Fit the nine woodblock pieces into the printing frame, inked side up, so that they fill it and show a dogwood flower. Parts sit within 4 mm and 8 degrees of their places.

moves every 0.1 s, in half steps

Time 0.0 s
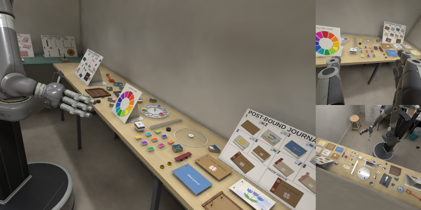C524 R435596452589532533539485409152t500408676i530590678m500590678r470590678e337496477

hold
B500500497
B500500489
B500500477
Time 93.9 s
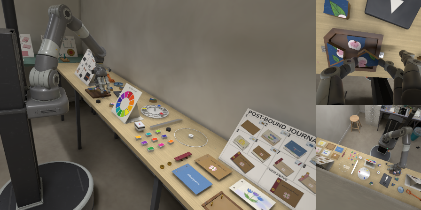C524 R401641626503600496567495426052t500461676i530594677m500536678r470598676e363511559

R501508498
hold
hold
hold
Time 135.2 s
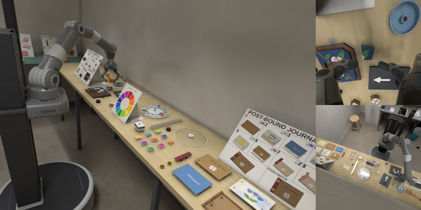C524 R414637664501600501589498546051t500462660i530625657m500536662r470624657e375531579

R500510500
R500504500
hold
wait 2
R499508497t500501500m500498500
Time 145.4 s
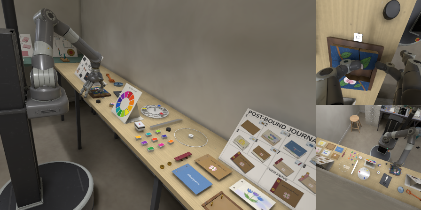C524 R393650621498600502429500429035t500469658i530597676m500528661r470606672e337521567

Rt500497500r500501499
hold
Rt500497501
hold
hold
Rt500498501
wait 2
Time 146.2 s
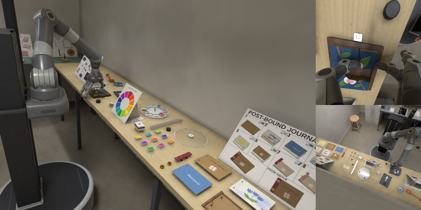C524 R393650621498600502429500429041t500466658i530597676m500530661r470606671e337520567

R500494500t500498501
R500486500
R499474497505492497500t500501500i500509495r500506496
R498466493510484495500t500502499i500515491m500500499r500512492
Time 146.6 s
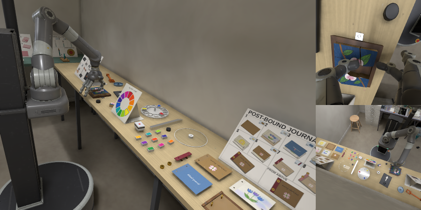C524 R393646621499600504432502426042t500465659i530601674m500530661r470609670e337518564

R499460491517478493500i500516490r500514489
R499458491520472489500i500515490r500512491
R497456491521468488500i500514490r500508493
R497456491519464487500t500501500i500510491
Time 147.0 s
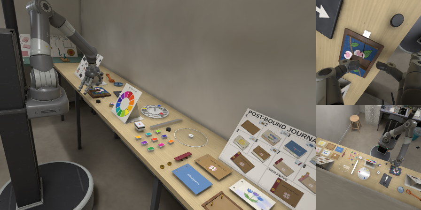C524 R392638619504598518448517416040t500467658i530618663m500530660r470622660e340508549

R497456489515462486500i500506495r500503498
R497456489511462485500i500504496
R497456491507462485500i500503497e545468428
R497456491502460486500i500504496e557472430
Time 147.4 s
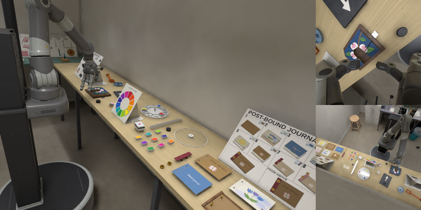C524 R392628617507596528478529407040t500467658i530621660m500530660r470623658e348499532

R499454489500460487500i500503497r500502498e561478431
R495454488498460487500i500503497e561486431
R496454486498462487500i500503497e559490432
R498456487500466487500e549494436
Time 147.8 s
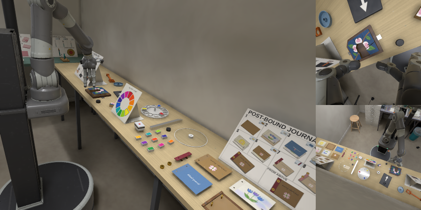C524 R391616614508595531513529405040t500467658i530619662m500530660r470623659e362496516

R497462484502474488500i500503497e539496443
R494470486503480490500e526498451
R495484488502486494500i500503497
R497498491501492496500i500507494
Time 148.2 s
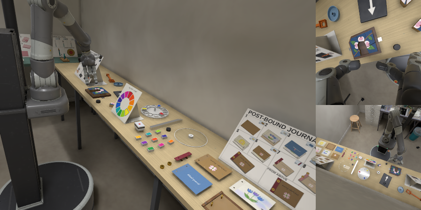C524 R390611611510594534529530409040t500467658i530617663m500530660r470623659e368495505

R497504495501496498500
hold
hold
hold
B500500499
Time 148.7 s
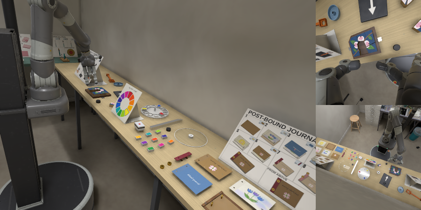C524 R390612611510593534530530409040t500467658i530625657m500530660r470623659e369495504

B500500494
B500500486
B500500478
R503500499 B500500471
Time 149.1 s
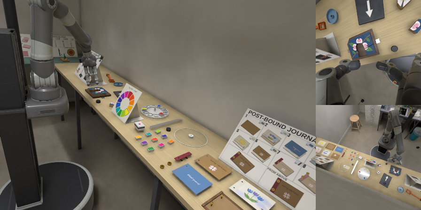C524 R393612610511594534527530409040t500467658i530625657m500530660r470623659e369495504

B500500465
B500500458
B500500452
B500500446
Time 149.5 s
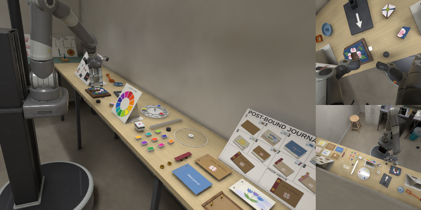C524 R408612602515594532515530406040t500467658i530625657m500530660r470623659e370495501

B500500440
R501500498 B500500435
B500500431
B500500428
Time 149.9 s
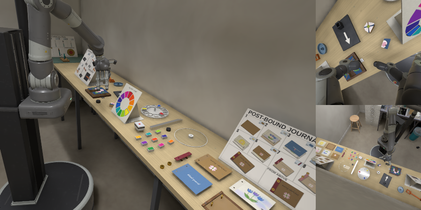C524 R427612588521594528496530405040t500467658i530625657m500530660r470623659e370495496

B500500424
B500500421
B500500419
B500500418
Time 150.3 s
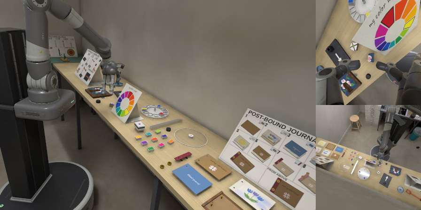C524 R446612567527594523473530408040t500467658i530625657m500530660r470623659e369495491

B500500418
B500500417
R501500498 B500500417
B500500418
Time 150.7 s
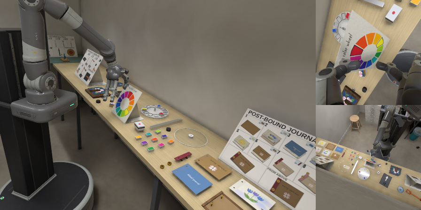C524 R461612539532594515451530418040t500467658i530625657m500530660r470623659e366495485

B500500420
B500500423
B500500426
B500500430
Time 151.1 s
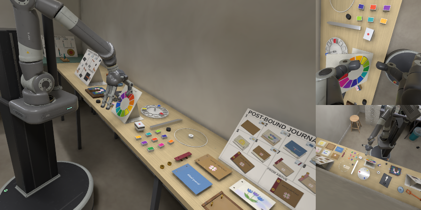C524 R467612515534594508435530430040t500467658i530625657m500530660r470623659e363495481

B500500434
B500500439
R501500503 B500500443
B500500449
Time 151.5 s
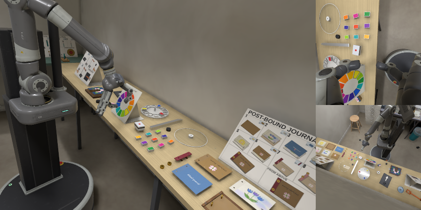C524 R467612488535594500422530446040t500467658i530625657m500530660r470623659e359495479

B500500456
B500500463
B500500469
B500500476
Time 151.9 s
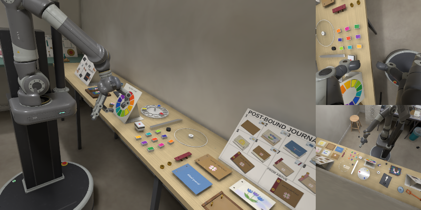C524 R466612474535594496416530455040t500467658i530625657m500530660r470623659e357495477

R499500502 B500500483
B500500490
B499500497
B494500500
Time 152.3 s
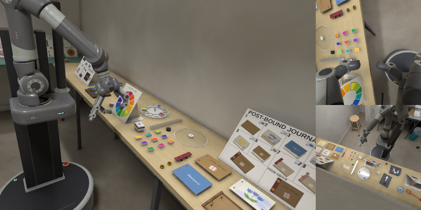C524 R465612470535594495414530458040t500467658i530625657m500530660r470623659e356495477

B485500501
B475500501
B467500501
B459500500
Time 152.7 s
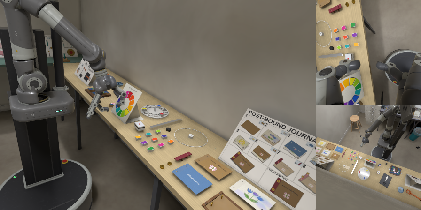C524 R459612478535594495414530458040t500467658i530625657m500530660r470623659e350495485

B452500500
B446500501
B440500501
B436500501
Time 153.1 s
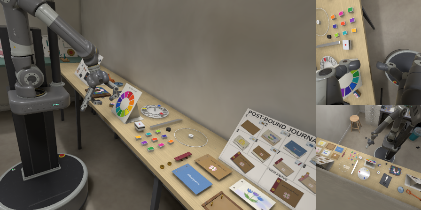C524 R444612497535594495414530458040t500467658i530625657m500530660r470623659e336495503

B433500500
B431500500
B431500500
B432500501
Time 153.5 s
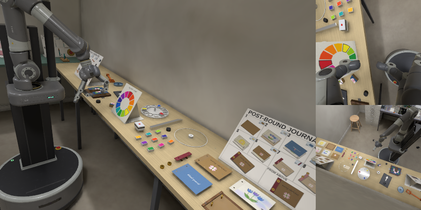C524 R428612518535594495414530458040t500467658i530625657m500530660r470623659e317495527

B434500501
B437500500
B442500500
B447500500
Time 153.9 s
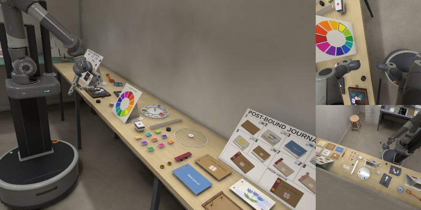C524 R409612543535593495414530458040t500467658i530625657m500530660r470623659e300495549

B453500501
B460500500
B469500500
B478500500
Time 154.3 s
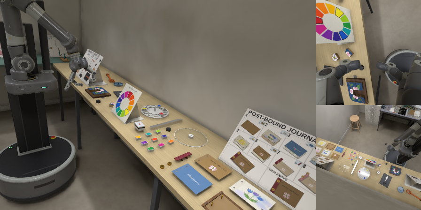C524 R397612557535593495414530458040t500467658i530625657m500530660r470623659e289495563

B486500500
hold
hold
hold
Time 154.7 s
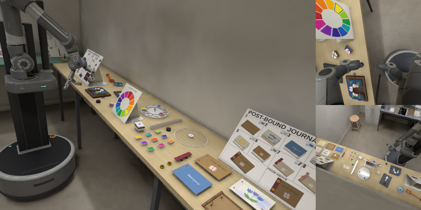C524 R395612559535593495414530458040t500467658i530625657m500530660r470623659e287495566

hold
hold
B500500496
B500500488
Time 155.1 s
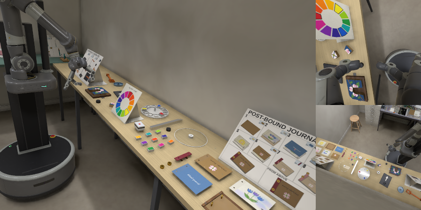C524 R395612559535594495414530458040t500467658i530625657m500530660r470623659e287495566

B500500483
B500500488
B493500496
B478500500
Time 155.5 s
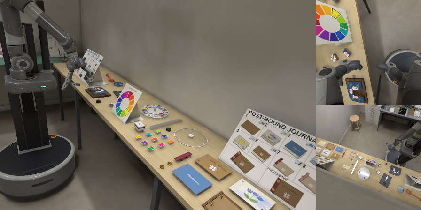C524 R394612555535594494413530461040t500467658i530625657m500530660r470623659e286495566

B463500501
B454500501
B454500500
B462500500
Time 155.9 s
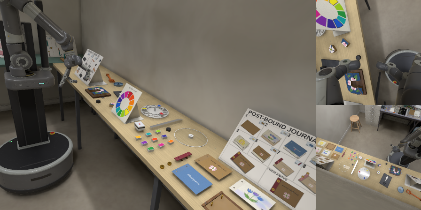C524 R384612569535594494413530461040t500467658i530625657m500530660r470623659e275495581

B475500500
hold
hold
hold
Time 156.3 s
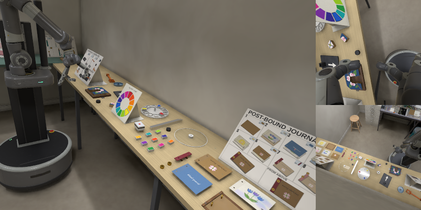C524 R380612575535593494413530461040t500467658i530625657m500530660r470623659e271495586

hold
R514498502498496499500t500503500m500497500r500502498
R534498500496492501500t500502499i500499500m500497499r500501499
R553500504494486500500t500506498i500497503m500492497r500499501
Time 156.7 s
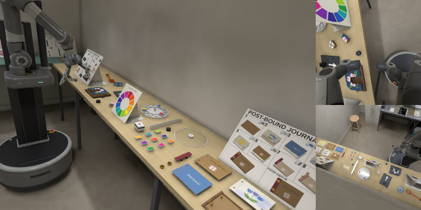C524 R383611575535593493414529458036t500469658i530624657m500529660r470622659e275495588

R569504507490478497500t500502499i500500499m500497499r500502498
R582510505487470496500t500505498i500499500m500492497r500499500
R589518505483466493500t500500501i500503497m500503502r500503497
R589522505482464490500t500499501m500503502r500505496
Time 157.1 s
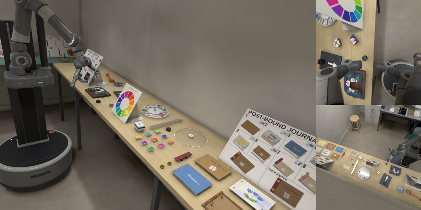C524 R400614577538592492425526439027t500472657i530622659m500522658r470619662e292497601

R584524505482462490500i500503498r500503497
R582528505481462494500r500505496
R582532505482462498500r500502498
R582536507482462505500
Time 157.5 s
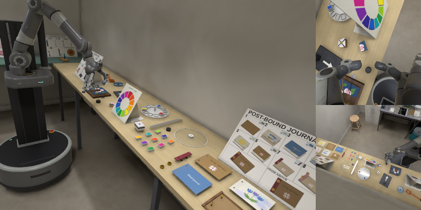C524 R419620578543590491447517417033t500471658i530625657m500527660r470624658e309503606

R580538506482464511500
R575542507483468516500
R566548504486472517500
R547550502490478512500
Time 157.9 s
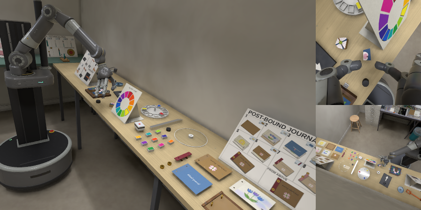C524 R435630579535593489469501405033t500471658i530625657m500527660r470625657e329515608

R529548501494484506500
R512534502495492503500
R502522501
R498510499
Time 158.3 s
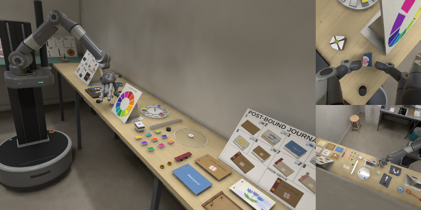C524 R439638580532594488476496403033t500471658i530625657m500527660r470625657e336521609

R498504499
R500500500
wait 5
R498500499
hold
hold
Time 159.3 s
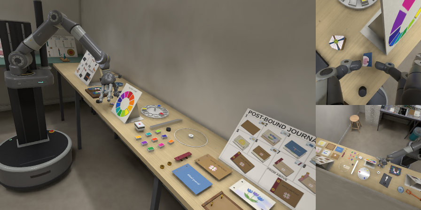C524 R439638579532594488476496403033t500471658i530625657m500527660r470625657e336520609

hold
R503506499
R503516497
R505526497
R505534497
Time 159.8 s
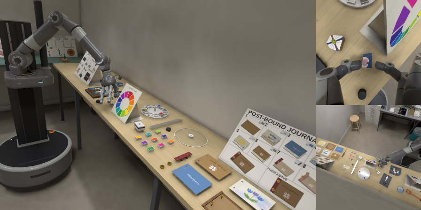C524 R439641579532594488476496403033t500471658i530625657m500527660r470625657e338522609

R503538499
R500538500
R500530500
R500524500
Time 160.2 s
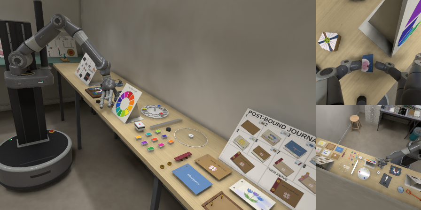C524 R440650579532594488476496403033t500471658i530625657m500527660r470625657e341526608

R500516500
R498510499
hold
hold
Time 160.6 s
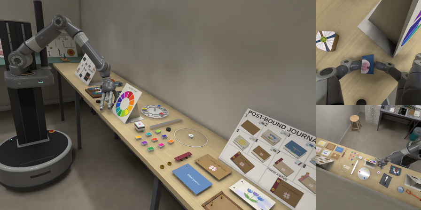C524 R440652579532594488476496403033t500471658i530625657m500527660r470625657e342527608

hold
Rt500506500m500495500
R500500500
Rt500505500m500495500
Rt500503500m500495500
Rt500500499m500496498r500499501
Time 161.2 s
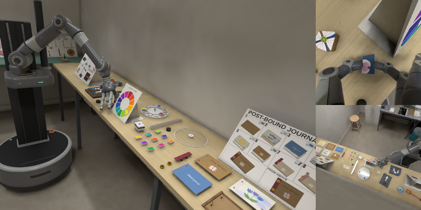C524 R440652579532594488476496403025t500474659i530625657m500523661r470625657e342527608

Rt500504497i500496503m500489495r500494505
Rt500508495i500492507m500483491r500493506
Rt500510495i500492507m500483491r500493506
Rt500511495i500492506m500482491r500492506
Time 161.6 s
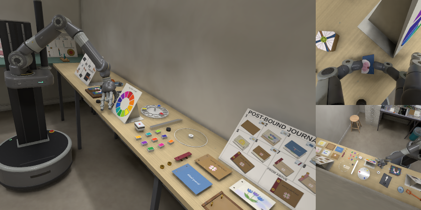C524 R440652579532594488476496403025t500474658i530618663m500523660r470618663e342527608

Ri500492506r500492506
Ri500492505r500492506
Ri500492505r500492505
Ri500492505r500492505
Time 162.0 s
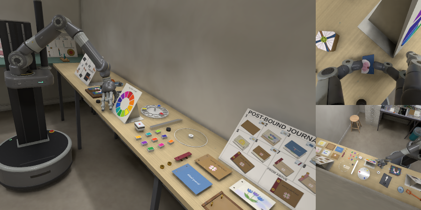C524 R440652579532594488476496403025t500474658i530609669m500522660r470610669e342527608

Ri500492505r500493504
Rt500512494i500492504r500492504
hold
Ri500496502r500494503
